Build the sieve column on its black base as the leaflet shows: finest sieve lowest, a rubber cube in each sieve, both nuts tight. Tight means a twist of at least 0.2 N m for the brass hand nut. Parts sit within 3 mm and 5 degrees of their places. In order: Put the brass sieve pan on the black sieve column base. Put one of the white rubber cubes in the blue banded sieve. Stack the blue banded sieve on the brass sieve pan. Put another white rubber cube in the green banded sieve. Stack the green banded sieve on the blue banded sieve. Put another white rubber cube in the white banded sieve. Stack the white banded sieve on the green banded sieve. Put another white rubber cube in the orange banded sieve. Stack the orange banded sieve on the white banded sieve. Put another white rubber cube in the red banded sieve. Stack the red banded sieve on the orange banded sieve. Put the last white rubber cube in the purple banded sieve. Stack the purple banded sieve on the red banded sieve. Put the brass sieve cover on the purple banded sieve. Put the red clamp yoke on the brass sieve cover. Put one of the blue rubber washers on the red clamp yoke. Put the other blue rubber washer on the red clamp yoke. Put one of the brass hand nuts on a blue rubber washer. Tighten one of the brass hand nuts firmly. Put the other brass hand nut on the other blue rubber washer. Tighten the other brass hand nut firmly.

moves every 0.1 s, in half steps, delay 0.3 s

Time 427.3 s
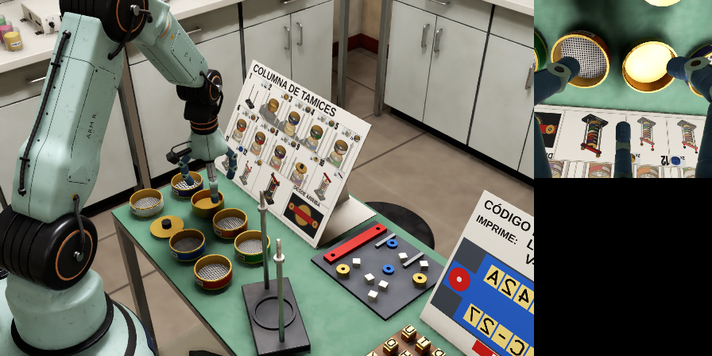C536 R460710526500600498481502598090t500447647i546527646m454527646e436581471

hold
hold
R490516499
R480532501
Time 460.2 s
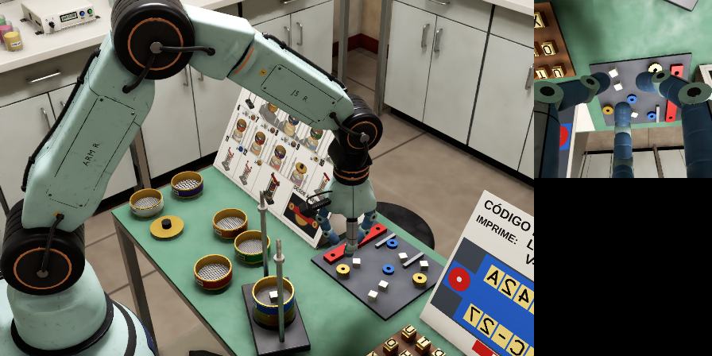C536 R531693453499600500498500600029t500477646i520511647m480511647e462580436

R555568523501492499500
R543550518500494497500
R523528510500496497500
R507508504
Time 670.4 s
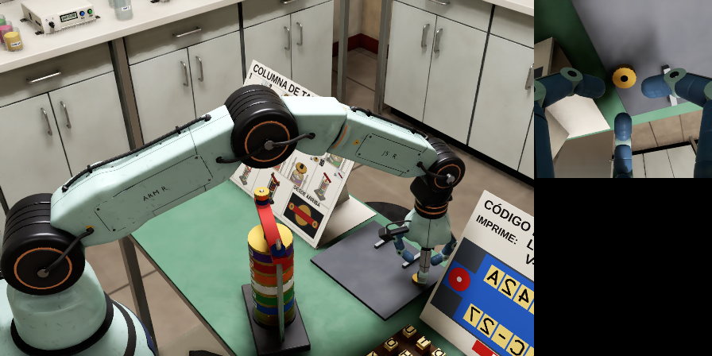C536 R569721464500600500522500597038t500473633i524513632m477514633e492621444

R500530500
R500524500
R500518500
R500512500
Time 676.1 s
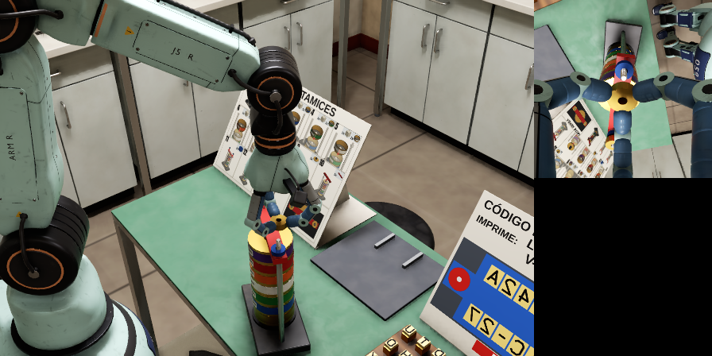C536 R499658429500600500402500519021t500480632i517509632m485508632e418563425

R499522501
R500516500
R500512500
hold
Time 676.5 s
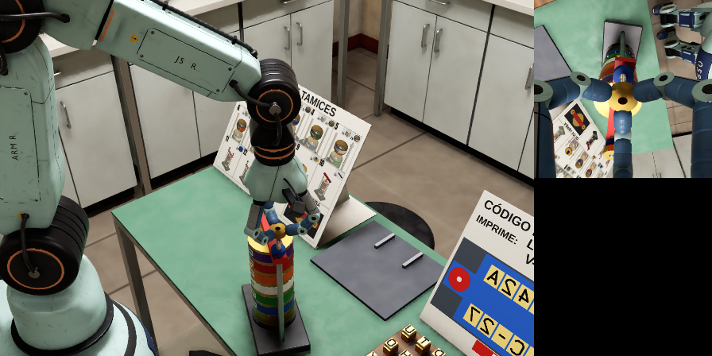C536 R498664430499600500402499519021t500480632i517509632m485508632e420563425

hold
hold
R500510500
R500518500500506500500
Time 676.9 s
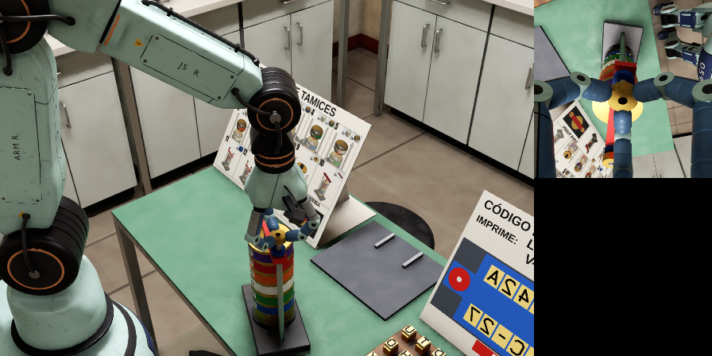C536 R498666430499600500402499519021t500480632i517509632m485508632e421563425

R501514501501546499500
R500506503501588499500
R499504501500606500500t500504498i492497496m506497497
R499504501500610500500t500505497i491497495m506496496
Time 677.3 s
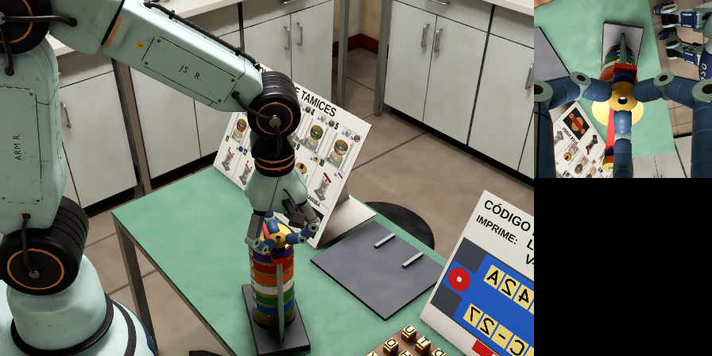C536 R499668430500600500403500525021t500480632i517508632m486508632e422563425

R499502501500614500500t500506497m507496496
R499502501500614500500
R499502501500610500500
R497502503501610499500
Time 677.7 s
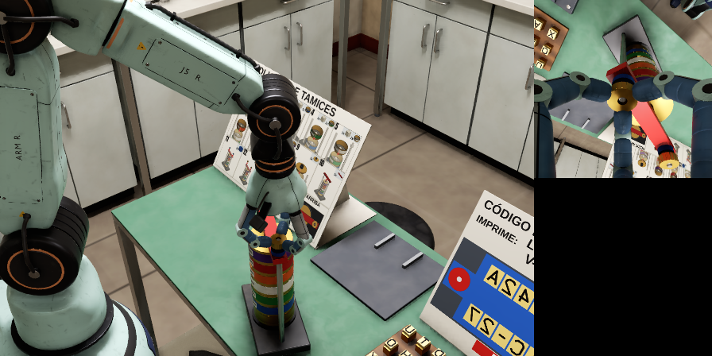C536 R499668430500600500449500586021t500480632i517508631m485508632e422563425

R496502502501614499500
R496502502501612501500
R496502504501610501500
R496502504500610500500
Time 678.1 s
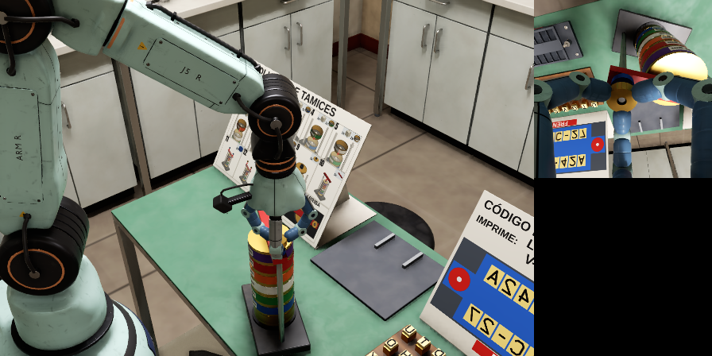C536 R499668429501600500530500595021t500480632i516508631m485508632e422563425

R496502504501612499500
R496502504501612499500
R497502506500612500500i494495496m510497495
R497502506500612500500
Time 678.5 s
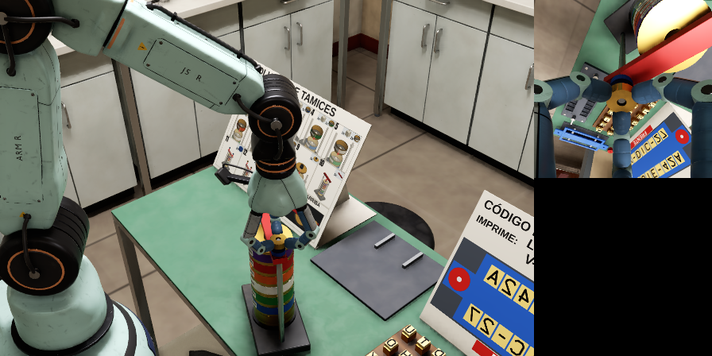C536 R499668429500600500590500543021t500480632i515509631m484508632e422563425

R497502506501612499500
R497502506501614499500
R499502504500614500500
R500502506500614500500
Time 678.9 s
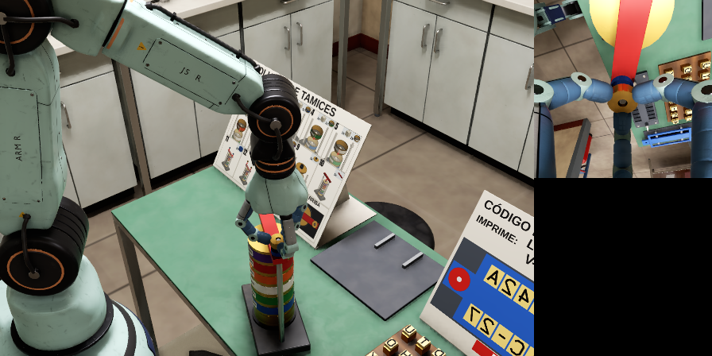C536 R499668429500600500592500462021t500481631i515509631m484509632e422563425

R500502506501612499500
R499502504501612499500
R499502504501612499500t500503498i492494495m509493494
R502502504500612500500
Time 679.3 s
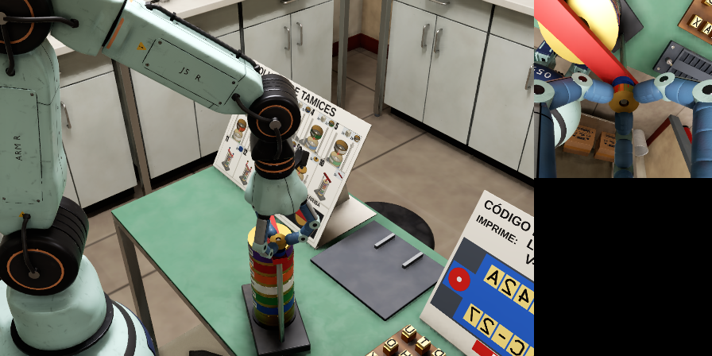C536 R499669429500600500533500406021t500482631i516510631m485510632e422563425

R500502503500614500500
R500502503501612499500
R500502503501612499500
R500502503500604500500i491496495m507495495
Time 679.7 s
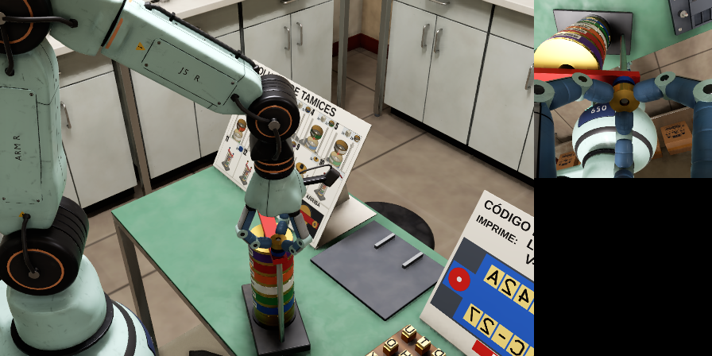C536 R498669429500600500453500412021t500482631i517509631m485510632e422563425

R502502504500566500500
R500500503500524500500
hold
hold
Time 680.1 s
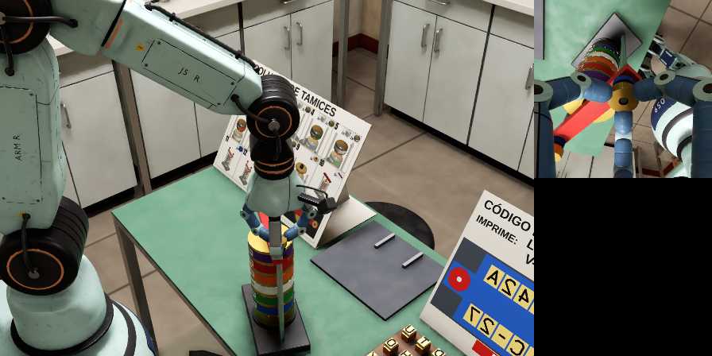C536 R498669429500600500407500464021t500481631i518508631m486509632e422563425

R501502501t500502499i495498498m504498498
R501502499500494500500t500499500i499500500m501500500
R503502497500458500500t500498500i502501500m498501500
R501502499499418501500t500496500i504502500m497502500
R501500499499400501500
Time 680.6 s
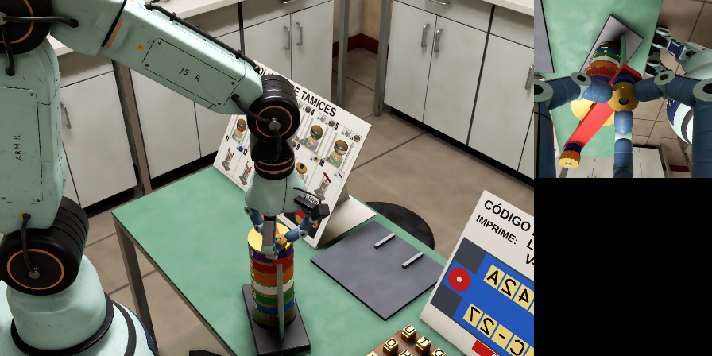C536 R499669429500600500404500473021t500481631i517509631m486509632e422563425

R501500499500396500500
R500500500500394500500i500499500
R499500501500396500500i500499500m499500500
R500500500500396500500
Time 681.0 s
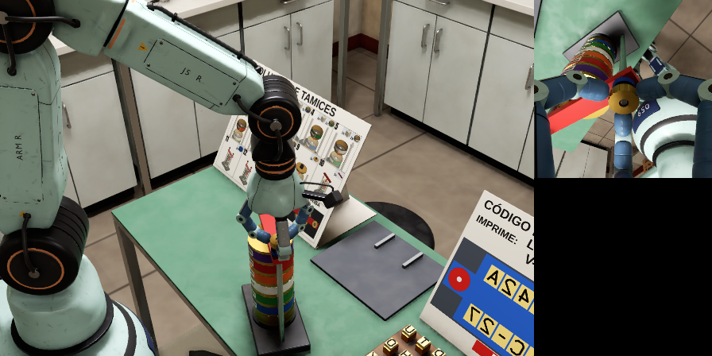C536 R499669429500600500428500431028t500477632i521510632m483511632e422563425

R501500499499398501500
R500500500499396501500i500501500m498501500
R500500500500396500500t500500501i500502501
R500500500500396500500
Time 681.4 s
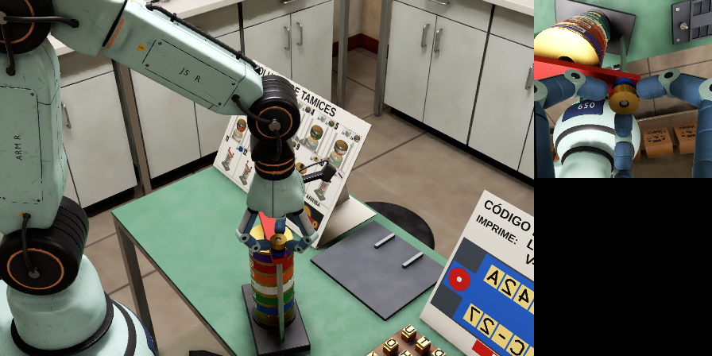C536 R499669429500600500498500400030t500476632i521510631m482511632e422563425

R500500500499398501500m499501501
R500500500499398501500
R500500500499396501500
R500500500500396500500m499500500
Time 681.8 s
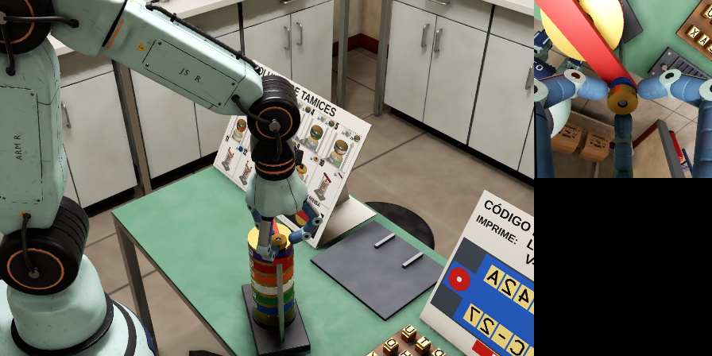C536 R499669429500600500576500435031t500476632i521511632m480512632e422563425

R500500500500396500500
R500500500499398501500
R500500500499398501500
R500500500499396501500
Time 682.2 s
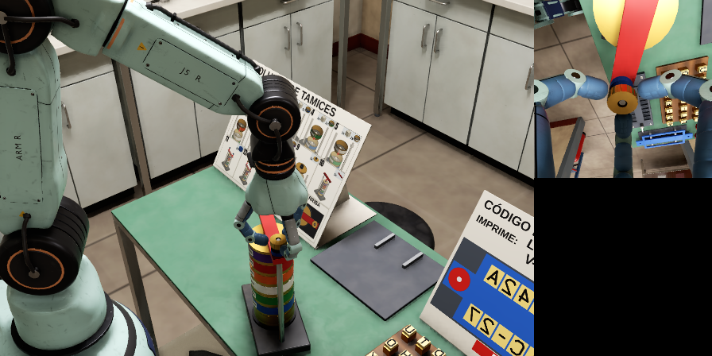C536 R499669429500600500600500497032t500476633i521512632m479512633e422563425

R500500500499396501500
R500500500500396500500
R500500500500396500500
R500500500499398501500
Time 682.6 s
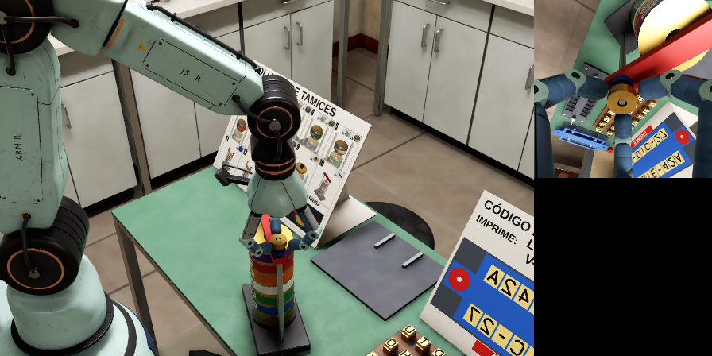C536 R499669429500600500567500574032t500476633i521512632m479512633e422563425

R500500500499396501500
R500500500500396500500
R500500500500398500500t500505500i496498500m504497500
R500500500499398501500
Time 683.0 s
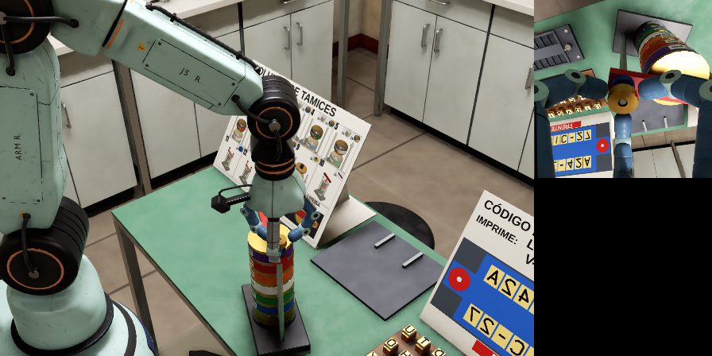C536 R499669429500600500495500600032t500476633i521512632m479512633e422563425

R500500500499396501500t500504500i496498500m505498500
R500500500500398500500t500503500i496498500m505498500
R500500500500412500500t500498500i501500500m505498500
R499500501500482500500t500500498i498499498m502499498
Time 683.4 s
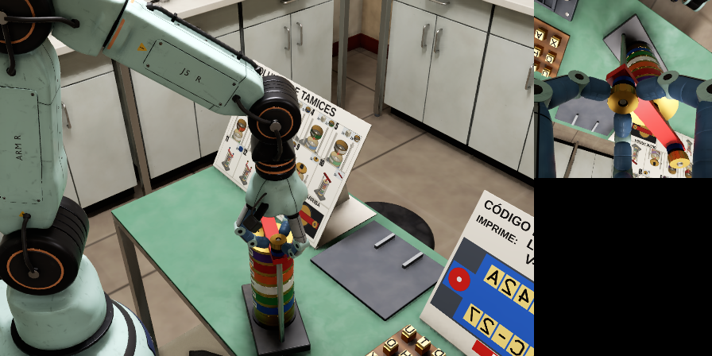C536 R499669429500600500433500574026t500480633i518510632m481510633e422563425

R500500500500560500500t500503497i494496496m506498496
R501500499501596499500t500506496i491495494m508496493
R500500500501604499500t500506497i491495495
R500498500500604500500m507495495
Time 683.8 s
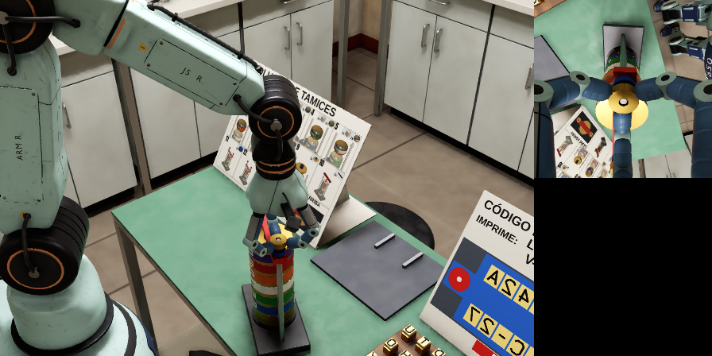C536 R499669429499600500408499539023t500479632i518510632m484509633e422563425

R500498500500604500500
R500498500500604500500
R500498500500602500500
R500498500501602499500
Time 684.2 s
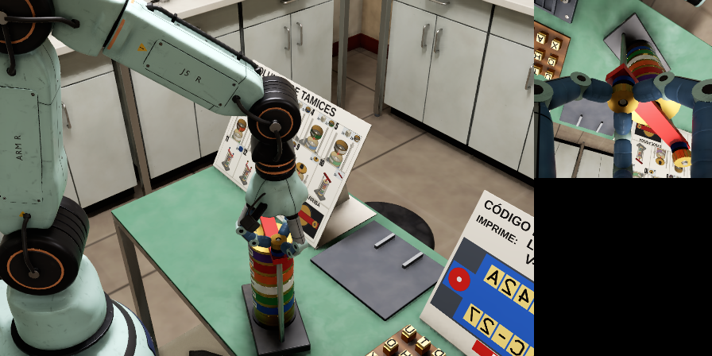C536 R499669429500600500461500592021t500481632i516509632m485508632e422563425

R499498501501604499500
R499498501500604500500
R499498501500604500500
R499498501500604500500
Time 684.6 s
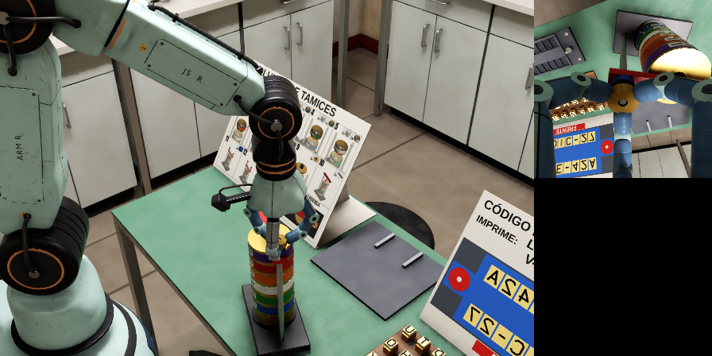C536 R499669429500600500528500596021t500481632i516509632m485508632e422563425

R499498501501604499500
R499498501501604499500
R499498501500604500500
R499498501500602500500
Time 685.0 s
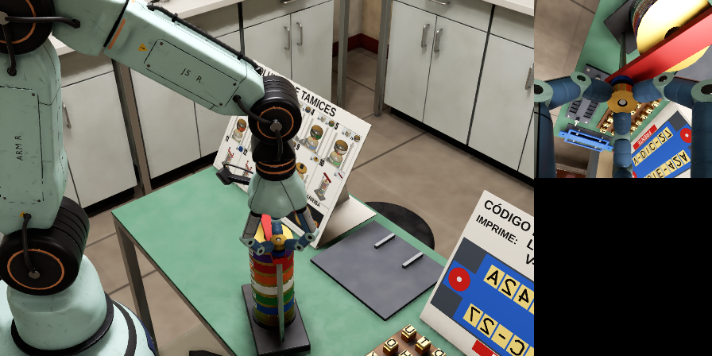C536 R499669429500600500592500540021t500481632i516509632m484508632e422563425

R500498503501604499500
R500498503501604499500
R500498503500604500500
R500498503500602500500
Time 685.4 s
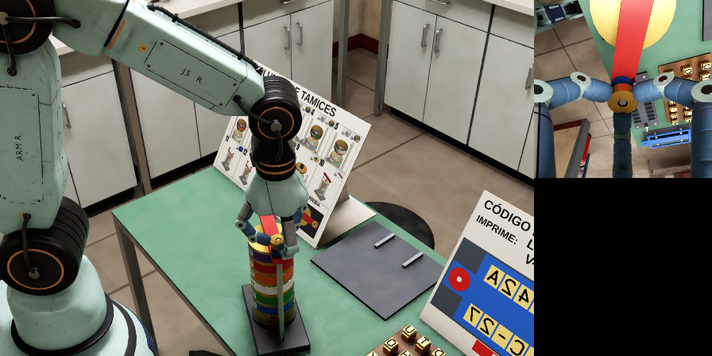C536 R499669429500600500593500464021t500481632i516509632m484508632e422563425

R501498501500602500500
R501498501500604497500
R501498501500604497500
R501498501501604499500
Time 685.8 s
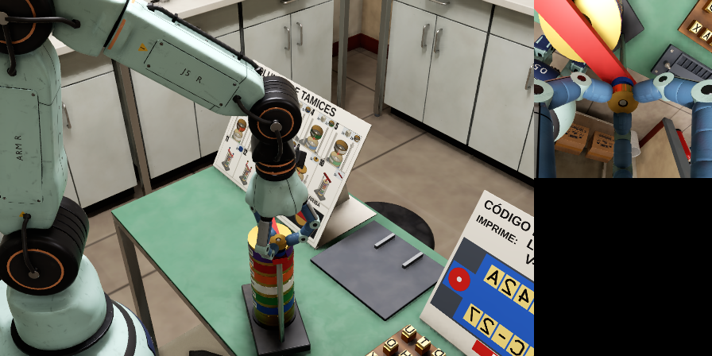C536 R499669429499600500541500409021t500481632i516509632m484509632e423563425

R501498501500604500500
R501498501500604500500
R501498501500604500500
R501498501501604499500i491496494
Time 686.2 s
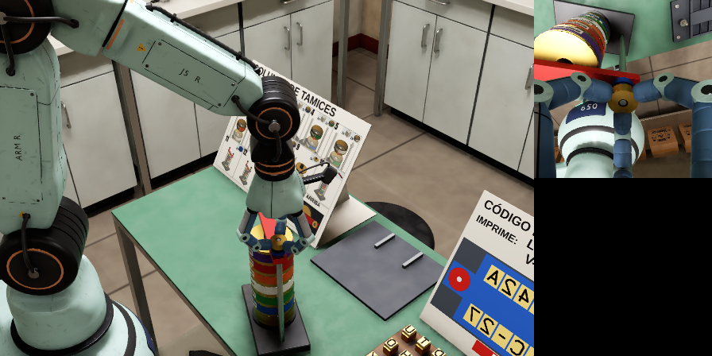C536 R499669429500600500465500406021t500481632i516509632m484509632e422563425

R501498501501594499500
R500498500500560500500
hold
hold
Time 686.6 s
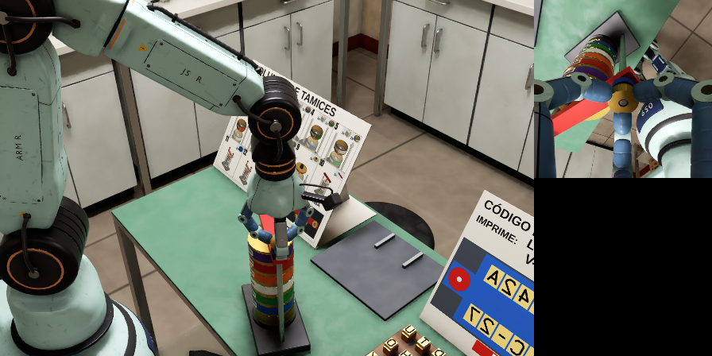C536 R499669429500600500414500450021t500481632i516509632m484509632e422563425

hold
Rt500503499i496498498m504498498
R500500500500494500500t500501500i499500500m501500500
R500500500500458500500t500498500i502501500m498501500
R500500500500418500500t500496500i503502500m496502500
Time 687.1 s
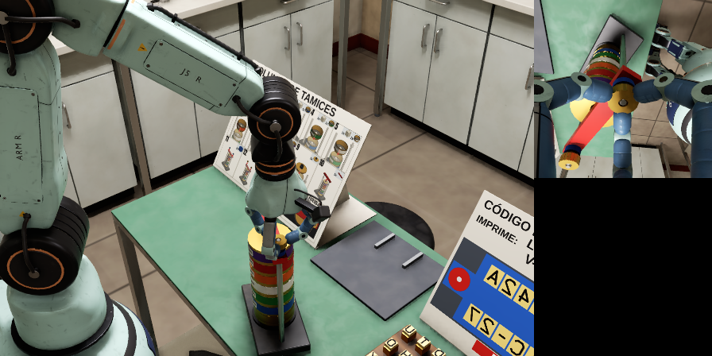C536 R499669429500600500403500474021t500481632i516510632m484508632e422563425

R500500500500400500500t500495500i504501499
R500500500499396501500t500497500
R500500500499396501500m498502500
R500500500500396500500i501500501
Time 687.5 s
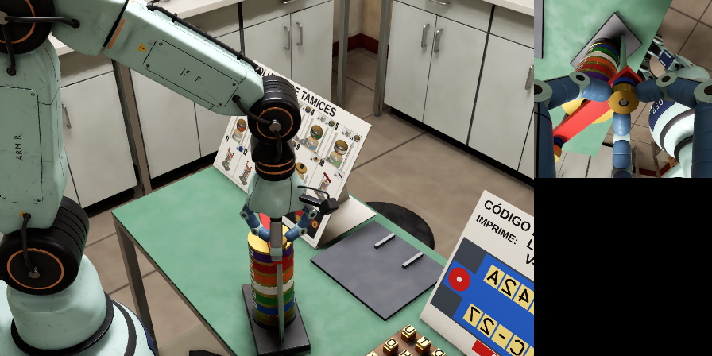C536 R499669429500600500422500438027t500478632i518512633m481510633e422563425

R500500500500396500500
R500500500500398500500
R500500500500396500500
R500500500499398501500
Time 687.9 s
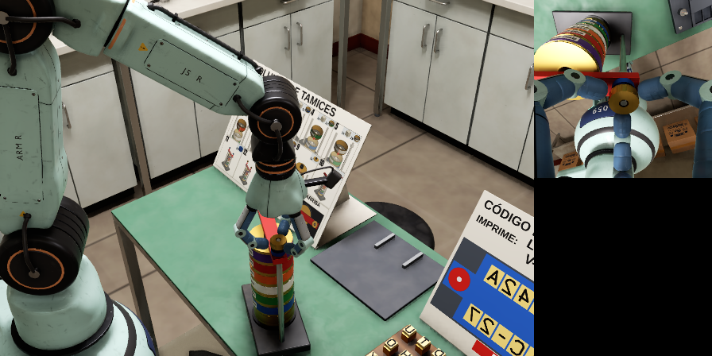C536 R499669429500600500489500401032t500476632i521512632m479512633e422563425

R500500500499396501500
R500500500500396500500
R500500500500398500500
R500500500499398501500
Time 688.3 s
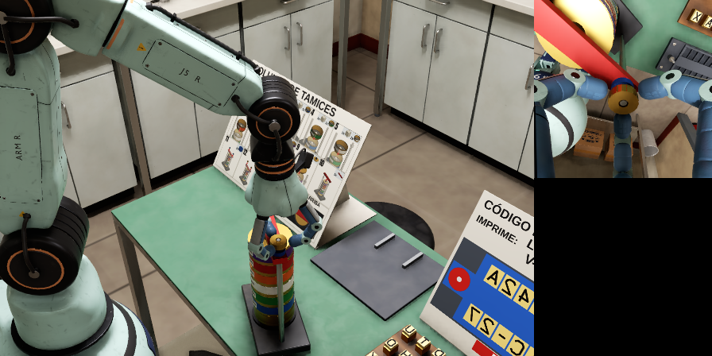C536 R499669429500600500553500415032t500476632i521512633m479512633e422563425

R500500500499396501500
R500500500499396501500
R500500500499396501500
R500500500500396500500
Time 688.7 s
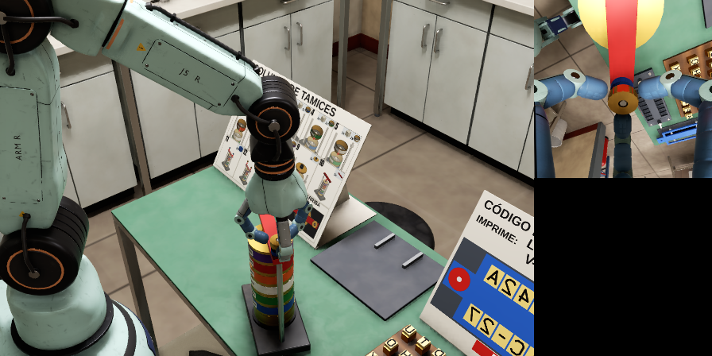C536 R499669429500600500599500487032t500476632i521512633m479512633e422563425

R500500500500396500500
R500500500499396501500
R500500500499398501500
R500500500499398501500
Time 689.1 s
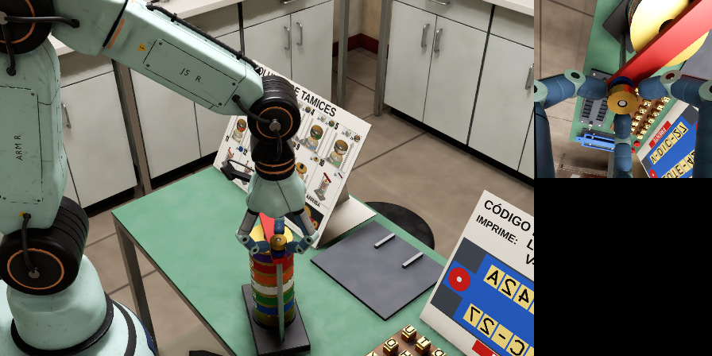C536 R499669429500600500585500553032t500476632i521512633m479512633e422563425

R500500500500396500500
R500500500500396500500
R500500500499396501500
R500500500499398501500t500505501i495497500m505498500
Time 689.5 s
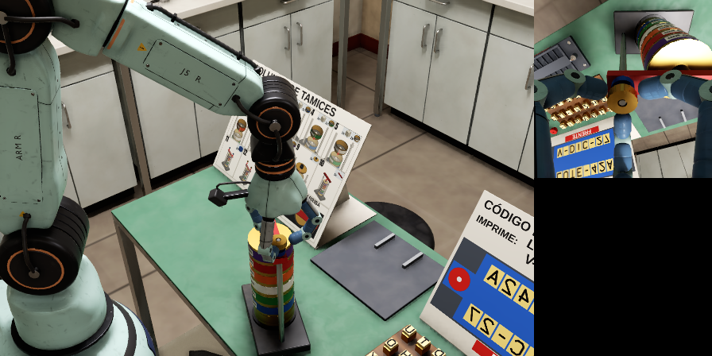C536 R499669429500600500524500597032t500476632i521512633m479512633e422563425

R500500500500398500500
R500500500500398500500t500505500i495497500m505498500
R500500500500396500500t500501500i500500499m504497500
R500500500500410500500t500499499m502499500
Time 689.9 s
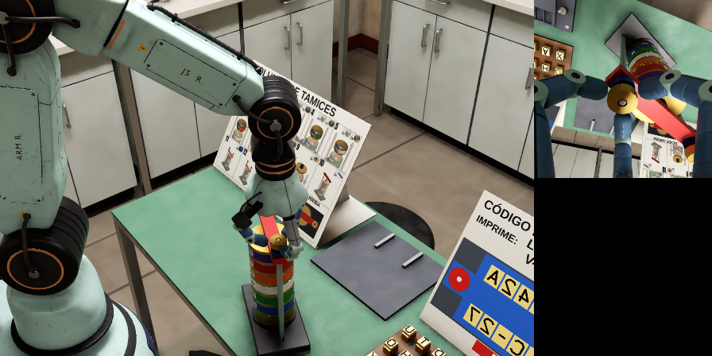C536 R499669429500600500448500586030t500477632i520511633m480512633e422563425

R500500500500482500500t500502498i496497497m504498497
R500500500500560500500t500504497i492495496m507497495
R500500500500596500500t500506496i489494494m509495493
R500500500500602500500t500506497
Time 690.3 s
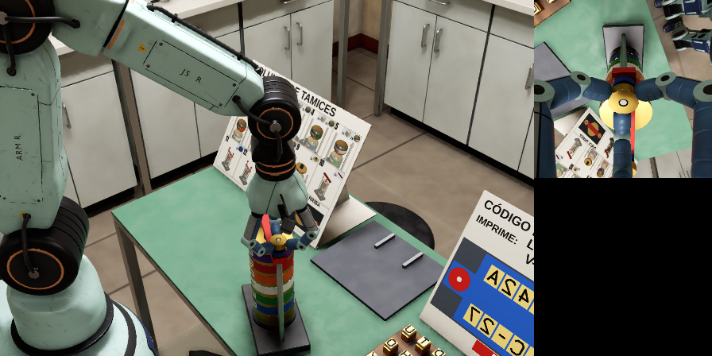C536 R499669429500600500404500527024t500480633i518511633m483509633e422563425

R500498500500606500500m508495495
R500498500500604500500m508496495
R500500500501602499500
R500498500501604499500
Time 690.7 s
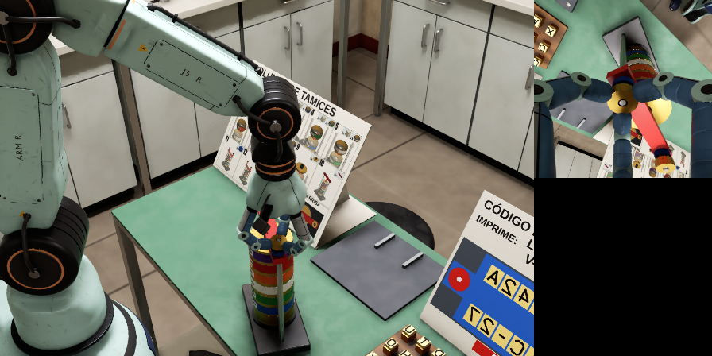C536 R499669429500600500444500583021t500481632i516509632m484508632e422563425

R499498499500604500500
R500500500500604500500
R499498501501604499500
R499498501501604499500
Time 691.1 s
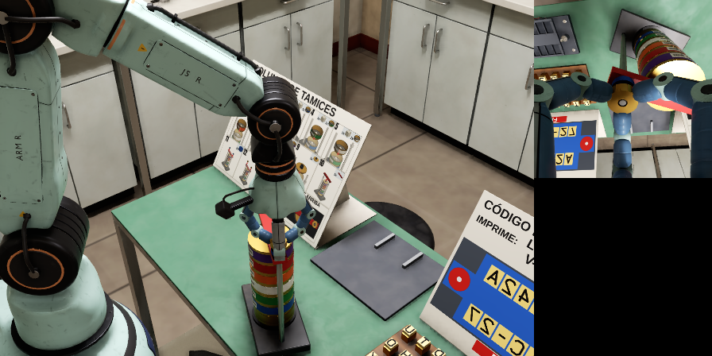C536 R499669429500600500509500600021t500481632i516509632m484508632e422563425

R499498501500604500500
R499498501500604500500
R499498501501604499500
R499498501501604499500
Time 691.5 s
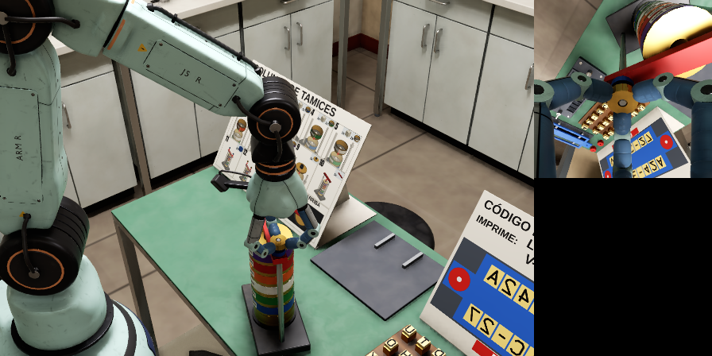C536 R499669429500600500582500557021t500481632i516509632m484508632e422563425

R499498501500604500500
R499498501500604500500
R500498503500602497500
R501498501500604497500
